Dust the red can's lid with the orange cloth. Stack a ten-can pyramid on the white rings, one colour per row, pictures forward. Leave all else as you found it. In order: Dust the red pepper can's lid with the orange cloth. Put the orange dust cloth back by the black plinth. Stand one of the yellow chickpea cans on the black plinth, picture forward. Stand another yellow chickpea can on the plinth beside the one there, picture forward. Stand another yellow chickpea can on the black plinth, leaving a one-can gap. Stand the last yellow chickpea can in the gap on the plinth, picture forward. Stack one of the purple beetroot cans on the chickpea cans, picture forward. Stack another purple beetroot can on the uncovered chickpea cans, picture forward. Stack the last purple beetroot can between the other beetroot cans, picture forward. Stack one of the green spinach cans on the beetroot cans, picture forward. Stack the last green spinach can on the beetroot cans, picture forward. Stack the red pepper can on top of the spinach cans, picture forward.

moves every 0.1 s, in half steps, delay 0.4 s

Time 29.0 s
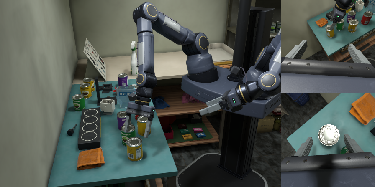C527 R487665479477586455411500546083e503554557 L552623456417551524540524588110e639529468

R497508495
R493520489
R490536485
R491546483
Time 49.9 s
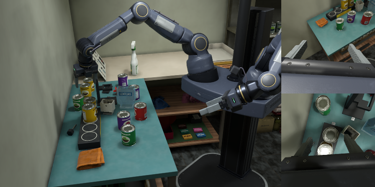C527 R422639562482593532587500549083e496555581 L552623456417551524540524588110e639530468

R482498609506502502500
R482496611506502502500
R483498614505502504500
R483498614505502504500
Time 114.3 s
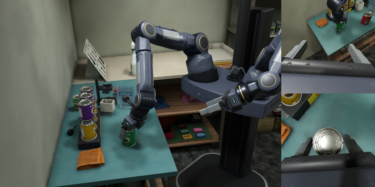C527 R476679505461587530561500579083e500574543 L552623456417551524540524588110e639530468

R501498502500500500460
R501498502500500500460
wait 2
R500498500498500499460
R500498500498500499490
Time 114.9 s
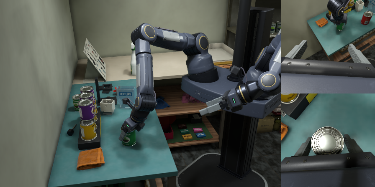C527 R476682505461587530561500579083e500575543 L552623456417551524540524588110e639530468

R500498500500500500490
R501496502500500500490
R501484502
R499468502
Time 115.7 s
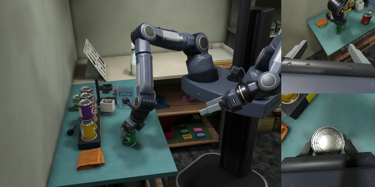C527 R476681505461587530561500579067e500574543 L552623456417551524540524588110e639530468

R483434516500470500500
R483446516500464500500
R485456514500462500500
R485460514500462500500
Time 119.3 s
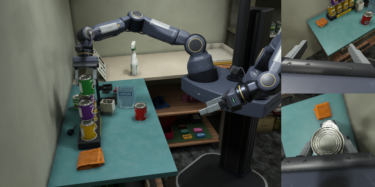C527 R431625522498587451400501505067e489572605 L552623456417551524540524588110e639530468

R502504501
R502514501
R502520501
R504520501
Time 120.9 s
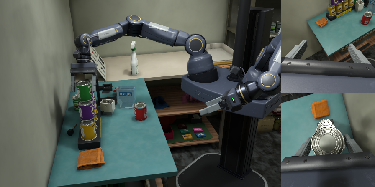C527 R429632522498587451400500504083e487576604 L552623456417551524540524588110e639530468

R497428518500504500500
R491442531500510500500
R482466547502520501500
R480490554502528499500
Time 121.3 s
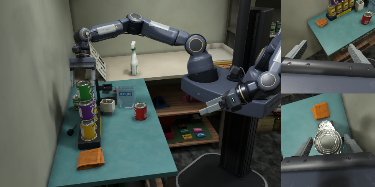C527 R428624522498587451400500504083e488573603 L552623456417551524540524588110e639530468

R477508556501534498500
R478516552500536500500
R481518549500538500500
R483518545500540500500
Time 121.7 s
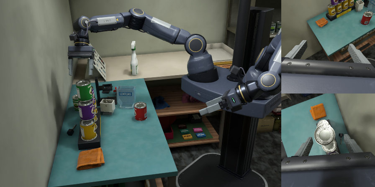C527 R425614529493588452401500515083e491568605 L552623456417551524540524588110e639530468

R483518545502540501500
R483516545502538501500
R482516547500540500500
R482518547499540502500
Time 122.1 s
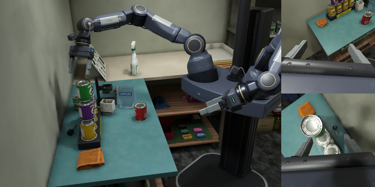C527 R421617540481588456409501540083e494565612 L552623456417551524540524588110e639530468

R482518547499540502500
R484518547500540500500
R484516547500540500500
R484516547499538502500
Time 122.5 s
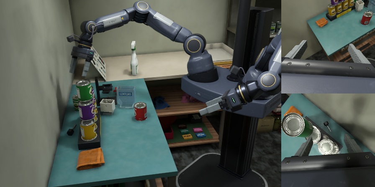C527 R416621549469588463424501565083e498561616 L552623456417551524540524588110e639530468

R484516547499538502500
R484518547500540500500
R484520545500540500500
R485520544501538502500
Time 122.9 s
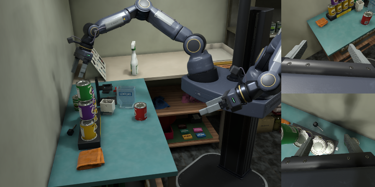C527 R413626559460588473445501584083e500557617 L552623456417551524540524588110e639530468

R487522544501538502500
R487524544499540502500
R488528542499540502500
R491532539499540502500
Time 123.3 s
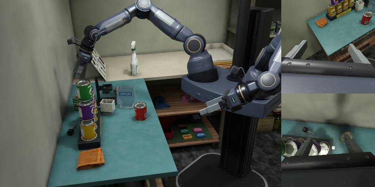C527 R409630569454587485471501596083e501555615 L552623456417551524540524588110e639530468

R492536535501540502500
R493538531501538502500
R494540527502538501500
R496544526500540500500
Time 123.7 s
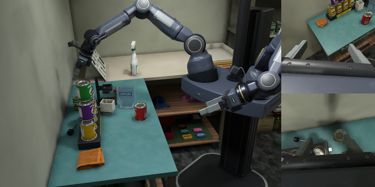C527 R406636578450587499499500600083e500555612 L552623456417551524540524588110e639530468

R497550524499540502500
R498560522501536502500
R499568516502528501500
R500570513500520500500
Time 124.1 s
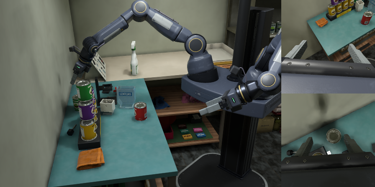C527 R404644584452586514527500596083e496558607 L552623456417551524540524588110e639530468

R502554509499510502500
R501536502
R502518499
R502504501500500500500
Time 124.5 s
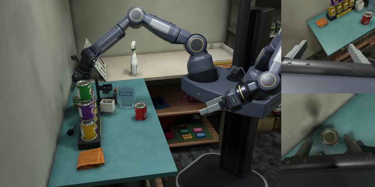C527 R403658588456586525549500587083e491565601 L552623456417551524540524588110e639530468

hold
hold
R497506503
R491518508
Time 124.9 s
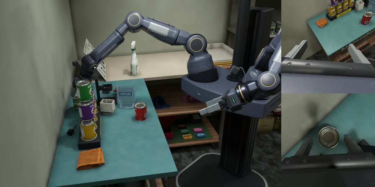C527 R403665589456586526552500586083e488571599 L552622456417551524540524588110e639530468

R486534511
R484544512
R491554510
R499550504
R502540501
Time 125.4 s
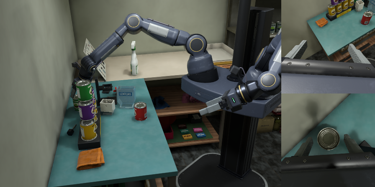C527 R401668590456586526552500586083e488573599 L552623456417551524540524588110e639530468

R502526499
R502512499
R502502499
hold
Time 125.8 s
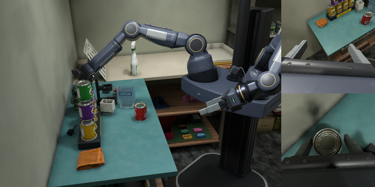C527 R399679591456586526552500586083e485582598 L552623456417551524540524588110e639530468

R502498501500500500460
R502498501500500500460
R502498501500500500460
hold
R502496501500500500460
R502496501500500500490
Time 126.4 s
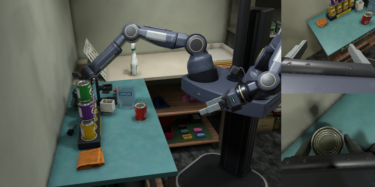C527 R399681591456586526552500586083e484584598 L552623456417551524540524588110e639530468

R502494501500500500490
R502482501500500500490
R502464501
R502436501
R504416499499498502500
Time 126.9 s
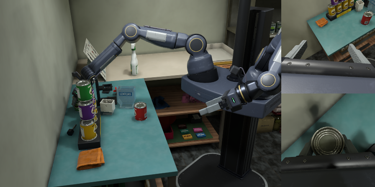C527 R399682591456586526552500586067e484584598 L552623456417551524540524588110e639530468

R501402498499490502500
R503408497500480500500
R502418494500470500500
R505430491500462500500
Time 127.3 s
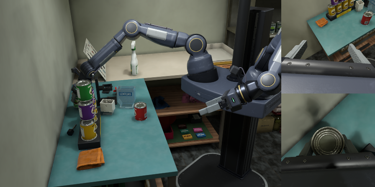C527 R399673591456586526552500586067e485580599 L552622456417551524540524588110e639530468

R505440489500460500500
R508444488500460500500
R511448484500460500500
R514450481499460502500
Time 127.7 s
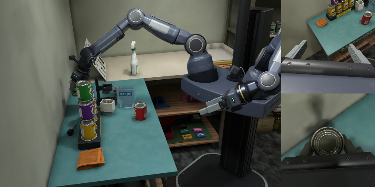C527 R399656590452586519537500593067e490568604 L552622456417551524540524588110e639530468

R517452478499460502500
R520454475500458500500
R522458473500460500500
R525458472500460500500
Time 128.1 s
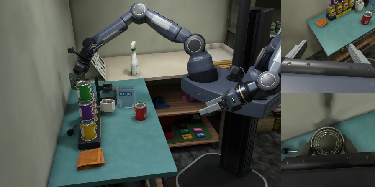C527 R401645587449586504508500600067e496562612 L552622456417551524540524588110e639530468

R526462468500460500500
R529466465500458500500
R532470463500460500500
R534472464500460500500
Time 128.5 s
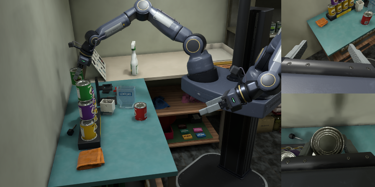C527 R404636582450586489479500598067e500559619 L552622456417551524541524588110e639530468

R534474462500460500500
R536478463500458500500
R537480461499458502500
R536480463500460500500
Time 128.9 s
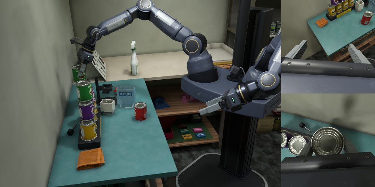C527 R410630575455586475451500587067e503559624 L552623456417551524540524588110e639530468

R537480461500460500500
R537478461498460499500
R538480463498460499500
R537480465500460500500
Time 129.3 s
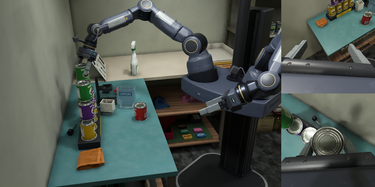C527 R417626567464586463428500569067e504560628 L552623456417551524540524588110e639530468

R538480463500460500500
R539480459500460500500
R544482457500460500500
R547486453500462500500
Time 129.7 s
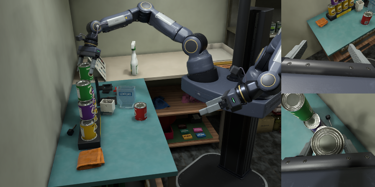C527 R424623559477586454411501545067e503563629 L552623456417551524540524588110e639530468

R547498453500470500500
R545512455500480500500
R532522470500488500500
R517524486
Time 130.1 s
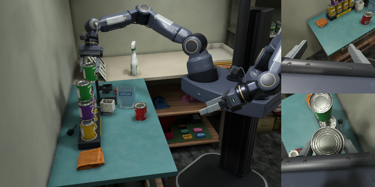C527 R432620550491586450402500518067e500566627 L552623456417551524540524588110e639530468

R507514498
R504502501
R502496501
hold
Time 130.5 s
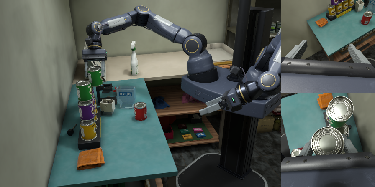C527 R439623542498586449400500504067e498568625 L552623456417551524540524588110e639530468

R500496500
R490496499
R476496497
R458500494
R445504494
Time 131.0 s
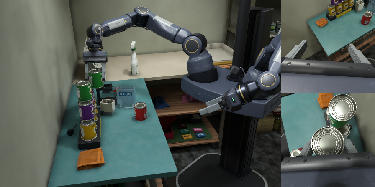C527 R440625542498586449400500504067e498569625 L552623456417551524540524588110e639530468

R452514494
R466522496
R484524499499500502500
R496520499499500502516
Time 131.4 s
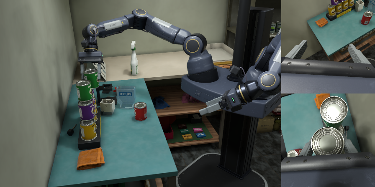C527 R433625541498586449400501504067e495571622 L552623456417551524540524588110e639530468

R502510501
hold
hold
R504498501
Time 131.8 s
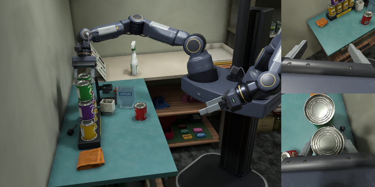C527 R426631540498586449400500504067e491577616 L552623456417551524540524588110e639530468

R504486501
R502468501
R506444500
R512428501
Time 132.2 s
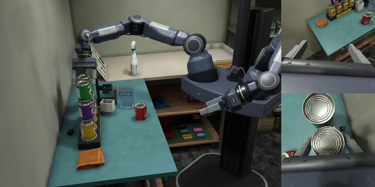C527 R426632540498586449400500504083e491578616 L552623456417551524540524588110e639530468

R532428505500498500500
R552438507500496500500
R580464511500490500500e539452539
R597492516502484501500e544460548
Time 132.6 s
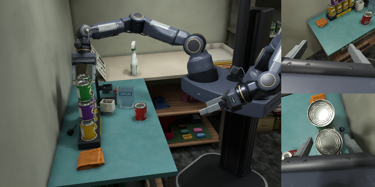C527 R427624540498586449400500504083e491575616 L552623456417551524540524588110e639530468

R604524520502480499500
R598550523502478499500
R589568524502476499500
R582576526504476501500
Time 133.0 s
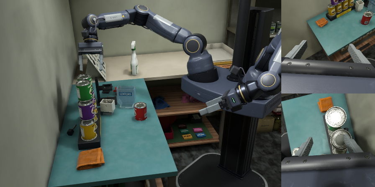C527 R439614542500586449400500499083e497566621 L552623456417551524541524588110e639530468

R577582527504476501500
R576584527502476501500
R574584526502476501500
R573584528504476501500
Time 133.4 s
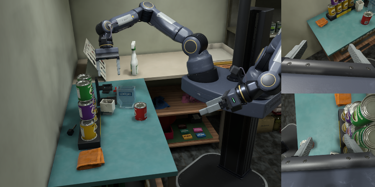C527 R458625546508587452401500483083e505563632 L552623456417551524540524588110e639530468

R571584527504478499500
R572582525502480499500
R564574523502488501500
R555560518500494500500
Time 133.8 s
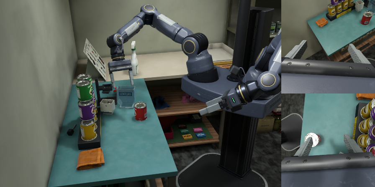C527 R474643552515588455406499467083e508569639 L552623456417551524540524588110e639530468

R540544514500496500500
R524528509
R513514506
hold
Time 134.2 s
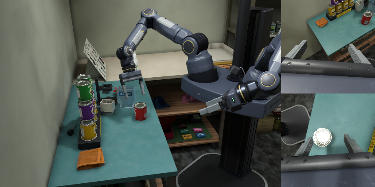C527 R487660557520589459410500456083e509575644 L552623456417551524540524588110e639530468

R502498501
hold
hold
hold
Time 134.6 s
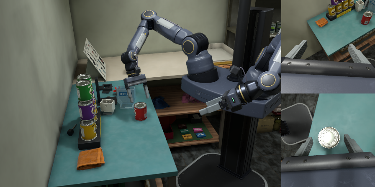C527 R492665558521589459411500454083e509578645 L552623456417551524540524588110e639530468

R504508495
R507520490
R508534486
R511546484
R507552492
R505552497
R502540501
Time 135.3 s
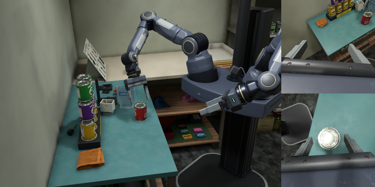C527 R492667557521589459411500455083e508579645 L552623456417551524540524588110e639530468

R502528501
R500512500
R502504501
hold
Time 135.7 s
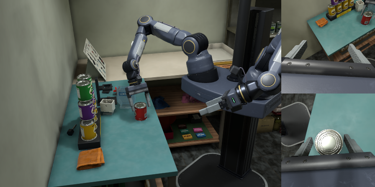C527 R493678555521589459411500455083e504585642 L552623456417551524540524588110e639530468

R502498501500502500460
R502498501500502500460
R502498501500500500460
hold
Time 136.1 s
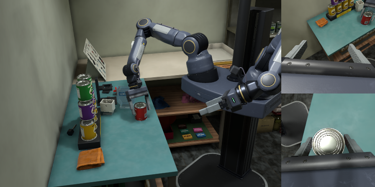C527 R493682555521589459411500455083e503588642 L552623456417551524540524588110e639530468

R500498500499500502460
R502498501500500500490
R502496501500500500490
R502484501500500500490
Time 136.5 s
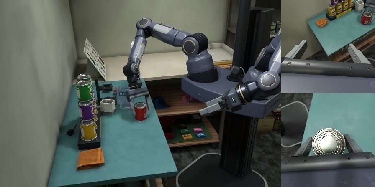C527 R493682555521589459411500455076e503588642 L552623456417551524540524588110e639530468

R500468500
R498444499
R497424497
R492412493500508500500
